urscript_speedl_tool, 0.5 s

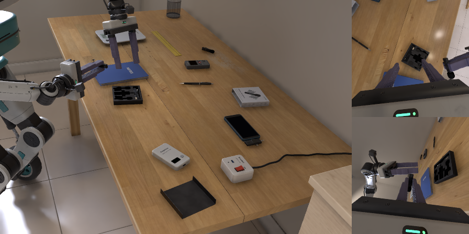R -230 675 1317, 50 3 86, 9 99 -8, 14. L -137 694 1395, 21 94 -28, -67 -6 -74, 80. Base. Camera 817, 4 55 83, 100 -7 0

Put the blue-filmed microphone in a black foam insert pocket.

speedl(in_tool([0.018, 0.015, 0.016, 0.04, 0.04, 0.19]), a=5) # right
rq_move(255) # right
speedl(in_tool([-0.007, 0.066, -0.121, 0.29, -0.17, -1.92]), a=5) # left
rq_move(96) # left
set_base([0.000, 0.000, 0.000])
